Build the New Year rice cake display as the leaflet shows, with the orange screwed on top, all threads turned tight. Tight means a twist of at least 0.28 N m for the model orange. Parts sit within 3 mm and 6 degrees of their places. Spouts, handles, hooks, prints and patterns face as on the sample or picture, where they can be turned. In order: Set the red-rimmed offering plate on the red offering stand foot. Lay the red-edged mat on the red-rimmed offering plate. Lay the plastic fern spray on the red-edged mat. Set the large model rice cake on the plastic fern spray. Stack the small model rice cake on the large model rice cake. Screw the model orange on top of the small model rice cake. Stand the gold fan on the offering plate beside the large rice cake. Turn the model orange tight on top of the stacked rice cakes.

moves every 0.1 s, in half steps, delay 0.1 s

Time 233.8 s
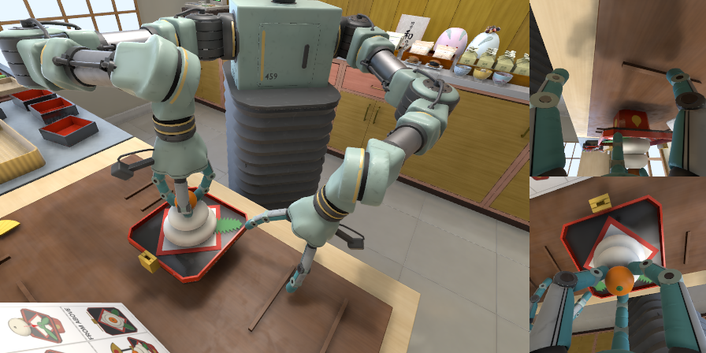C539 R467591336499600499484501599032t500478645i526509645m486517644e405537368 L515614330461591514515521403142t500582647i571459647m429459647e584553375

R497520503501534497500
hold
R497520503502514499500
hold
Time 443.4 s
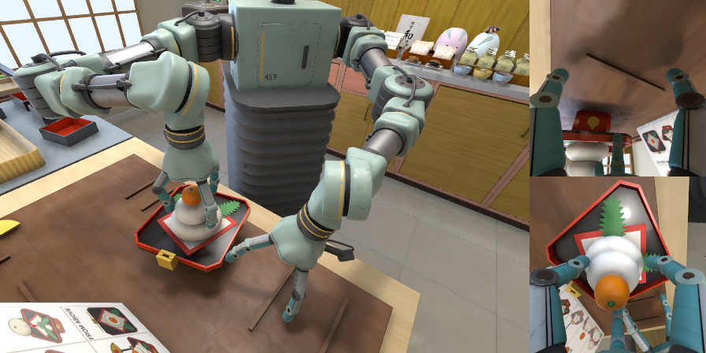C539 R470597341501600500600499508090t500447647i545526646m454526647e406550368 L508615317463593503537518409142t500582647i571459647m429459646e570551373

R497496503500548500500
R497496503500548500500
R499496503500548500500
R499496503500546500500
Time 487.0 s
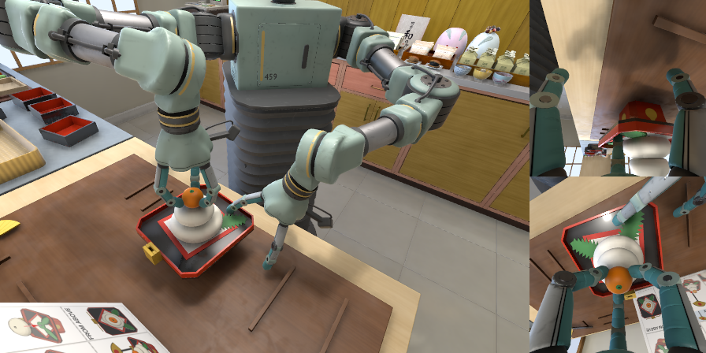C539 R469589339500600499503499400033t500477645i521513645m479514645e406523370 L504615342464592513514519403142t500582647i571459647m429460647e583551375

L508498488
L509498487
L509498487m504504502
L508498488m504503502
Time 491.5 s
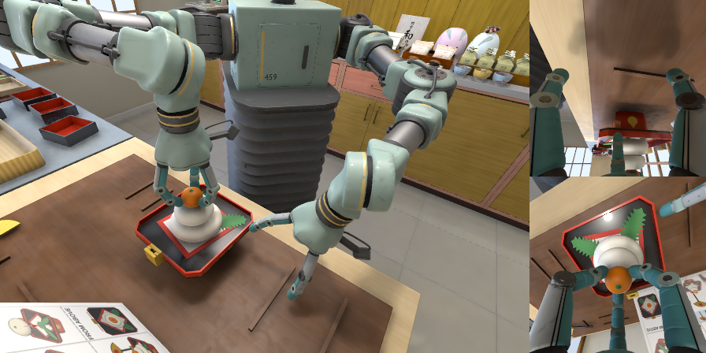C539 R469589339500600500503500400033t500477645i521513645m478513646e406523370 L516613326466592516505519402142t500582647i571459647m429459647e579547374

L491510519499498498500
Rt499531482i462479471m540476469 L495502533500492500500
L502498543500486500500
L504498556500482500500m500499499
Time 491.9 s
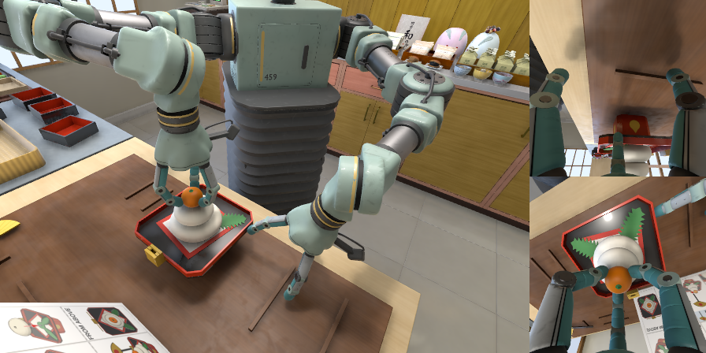C539 R469589339500600500503500400033t500477645i521513645m478513646e406523370 L515616329466593515506519402142t500582647i571459647m430460647e579549374

L503498563500478500500m499498499
L501498568500476500500e560514516
L497496570500476500500m497496498e554518517
L494496569500476500500m496496498e544518515
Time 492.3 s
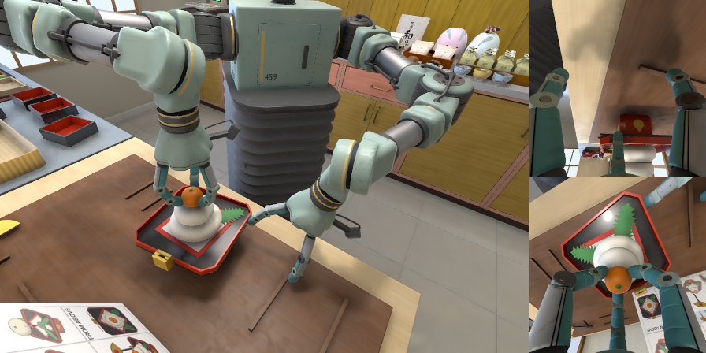C539 R469589340500600500503500400033t500477645i521513645m478513646e406523370 L516616338464593511518519403142t500582647i571459647m431461648e589550376

L491496566500478500500m496496498e535512513
L488496560501478502500m496496498
L489498552501482502500m495496498
L489498543501484502500m495496498
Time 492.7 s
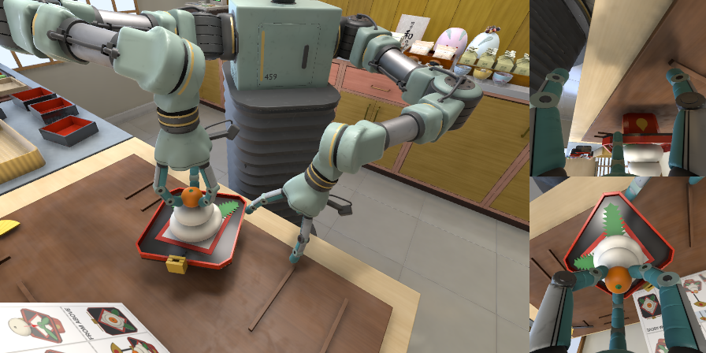C539 R469589340500600500503500400033t500477645i521513645m478513646e406523370 L514616348463593506531519407142t500582647i571459647m431460647e597552378

L493498528
L496496515m495496497
Lm495496497
Lm494497497
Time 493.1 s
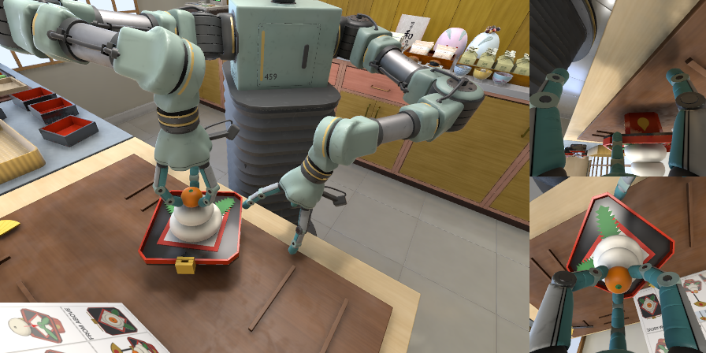C539 R469589339500600500503500400033t500477645i521513645m478513646e406523370 L513616352463593504536519409142t500582647i571459647m430459647e599553379

Rt499531482m540476468
Rt499531482
Rt499531481 L504492500
Rt499531481 L511482499500502500500m494499497
Rt499531481 L511468490498506501500
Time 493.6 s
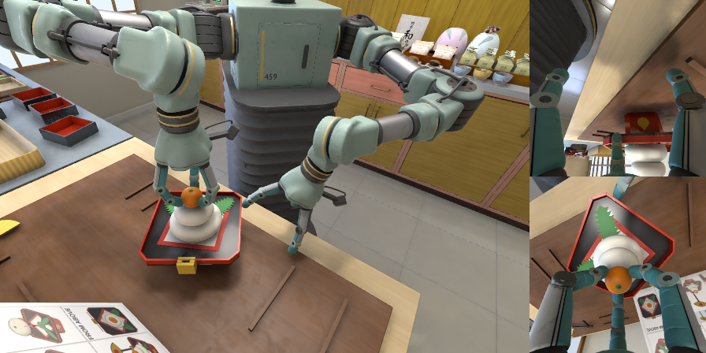C539 R469589339500600500503500400033t500477645i521513645m478513646e406523370 L513616352463593505536519409142t500582647i571459647m430458647e598553379

Rt499531482 L508460474500512500500
Rt499531482 L495464447500516500500m500501500
Rt499531482 L479474417500518500500m504502502
Rt499531482 L466488399500516500500
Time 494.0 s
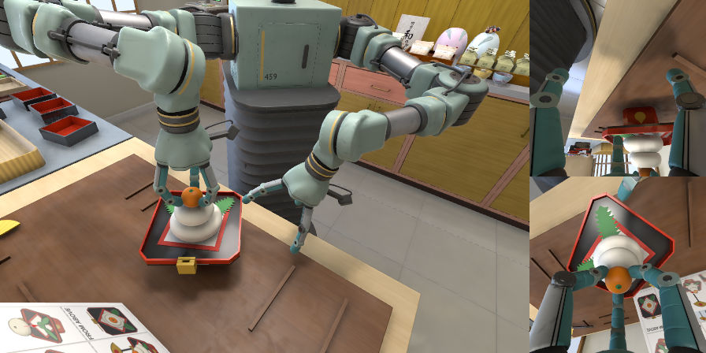C539 R469589340500600500503500400033t500477645i521513645m478513646e406523370 L514611348463593506531519407142t500582647i571459647m424457644e597549378

R502500504t499531482 L457500392500512500500
R502502504t499531482i463479472 L456512401497508499500
R503504503t499531482 L460522419497506499500
R503506503t499531482 L472526445497504499500
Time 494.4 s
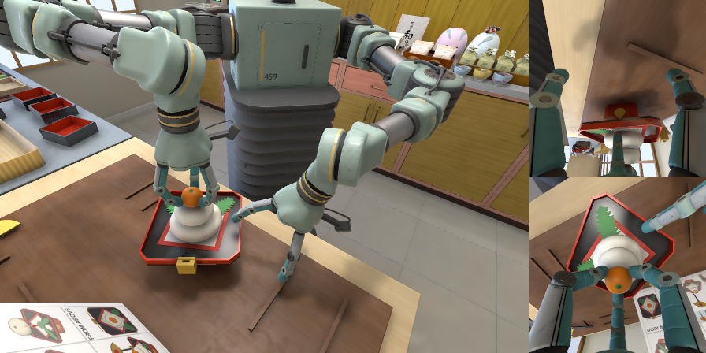C539 R469589340500600500503500400033t500477645i521513645m478513646e406523370 L508610331463593510523520405142t500582647i571459647m428459646e580548374

R503508503t499531482 L487524471
R502510504t499531482 L495518489
Rt499531482 L501510497498498501500
Rt499531482 L499504498498496501500
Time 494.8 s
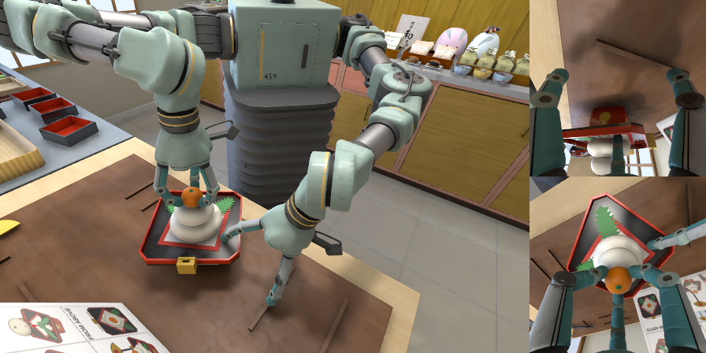C539 R469589340500600500503500400033t500477645i521513645m478513646e406523370 L504614324464593510521519404142t500582647i571459647m428459646e569550373

Rt499531482 L497498497500492500500
Rt499531482 L495498498500490500500m501501501
Rt499531482 L492498497500488500500
Rt499531482 L490498498500488500500
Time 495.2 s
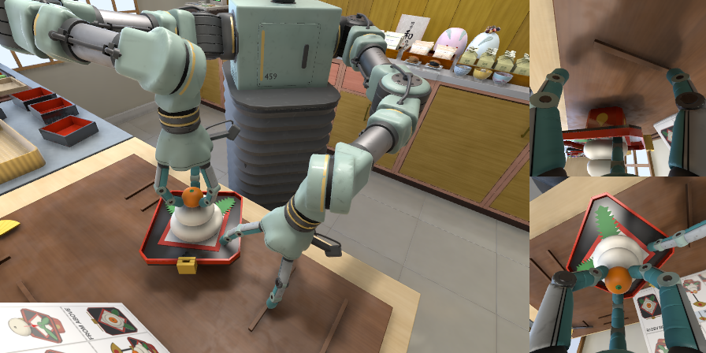C539 R469589340500600499503499400033t500477645i521513645m478513646e406523370 L503615323463593509525519405142t500582647i571459647m428458646e568551373

Rt499531482 L490498498500488500500
Rt499531482i463478472 L488498497500490500500m501502501
Rt499531482 L489498494
Rt499531482 L489498494499496498500
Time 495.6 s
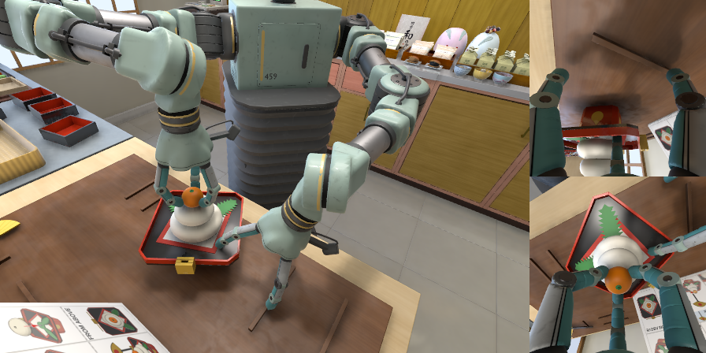C539 R469589339500600499503499400033t500477645i521514645m478513646e406523370 L502615322463592507530519407142t500582647i571459647m429458647e568551373

Rt499531482 L491498495m500502500
Rt499531482 L495498498499498498500
Rt498531482 L497500499m500502500
Rt498531482 Lm500503500
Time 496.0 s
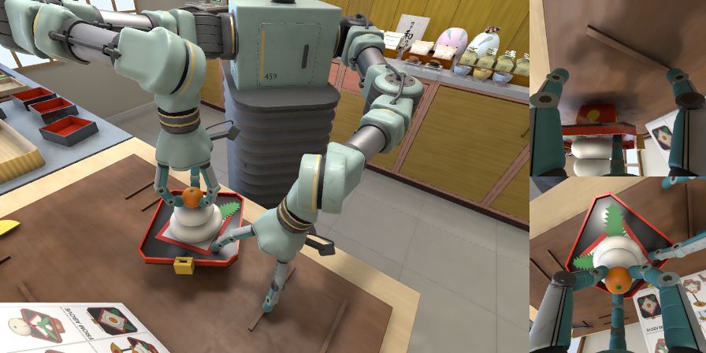C539 R469589339500600499503499400033t500477645i521514645m478513646e406523370 L500615321463593506532519407142t500582647i571459647m429458647e565551373

Rt498531482
Rt498531482
Rt498531482 Lm500502501
Rt498531482m541477469
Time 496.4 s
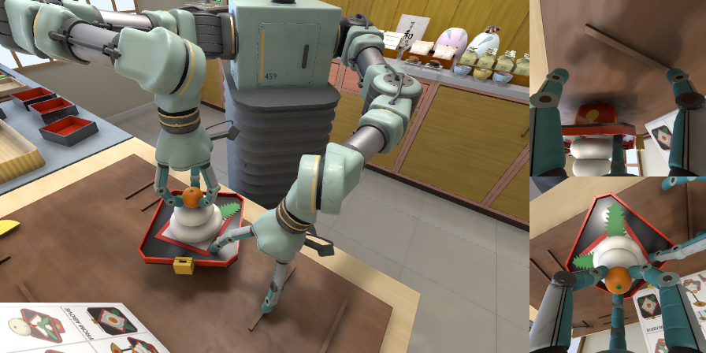C539 R469589339500600499503499400033t500477645i521514645m478513646e406523370 L500615321463593506532519407142t500582647i571459647m429459646e564551373

Rt498531482 L500498500
Rt498531482i464478473 L497498497
Rt498531482 L491498495
Rt498531482 L489498496
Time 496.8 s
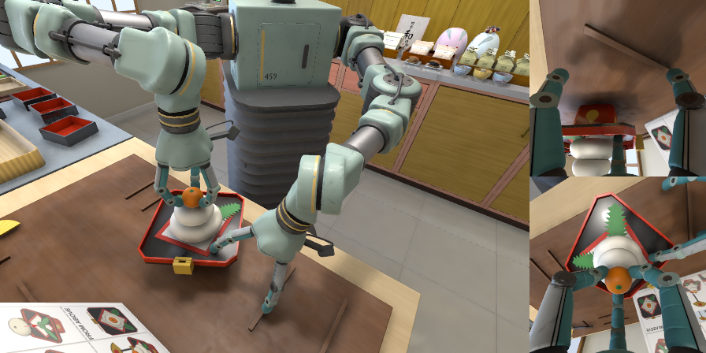C539 R469589339500600499503499400033t500477645i521514645m478513646e406523370 L499615320463593506532519407142t500582647i571459647m428459647e564551373

Rt498531482 L488500497500498500500
Rt498531482 L488500497m501501501
Rt498531482 L487500495
Rt498531482 L485498496499498498500
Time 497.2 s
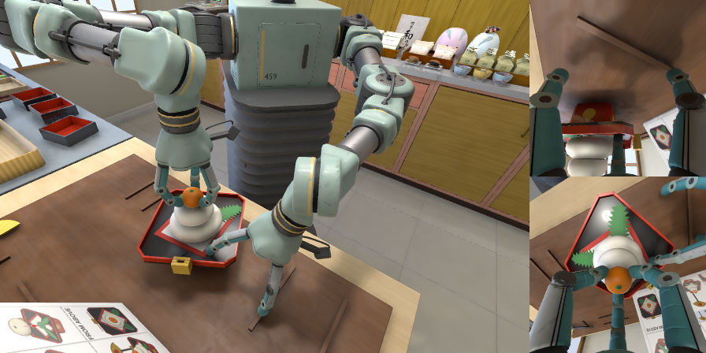C539 R469589339500600499503499400033t500477645i521513645m478513646e406523370 L498615319462592506532519407142t500582647i571459647m429460647e560551373

Rt498531482 L486498498
Rt498531482 L487500500
Rt498531482 L489500501m500501500
R502510504t498531482 L489500501
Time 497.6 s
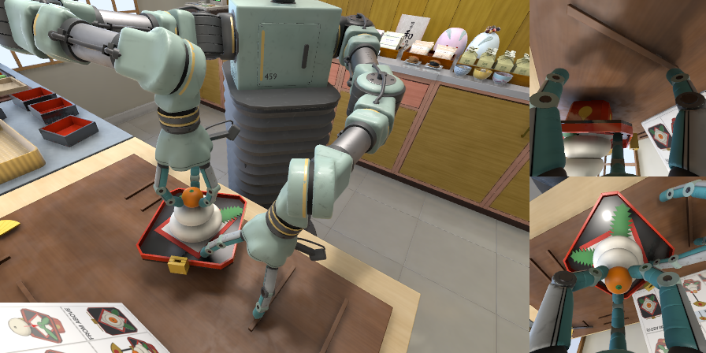C539 R469589339500600499503499400033t500477645i521513645m478513646e406523370 L495615318462592505533519408142t500582647i571459647m430459647e556551374

Rt498531482
Rt498531482 Lm499501499
Rt498531482
Rt498531482
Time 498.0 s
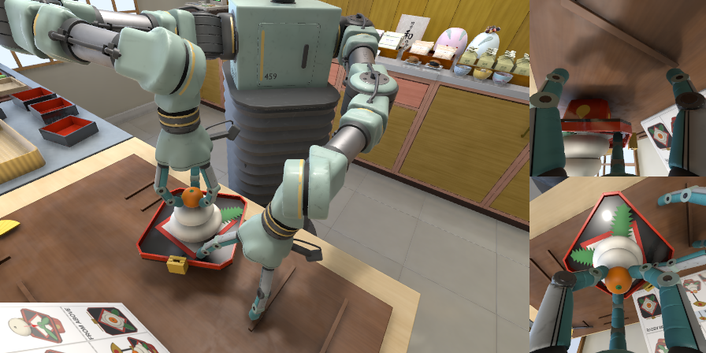C539 R469589339500600499503499400033t500477645i521513645m478513646e406523370 L494615318462592505533519408142t500582647i571459647m430459647e553551374

Rt498531482
Rt498531482
Rt498531482 L500498504
Rt498531482 L497500503500498500500m500500501
Rt498531482 L493500503
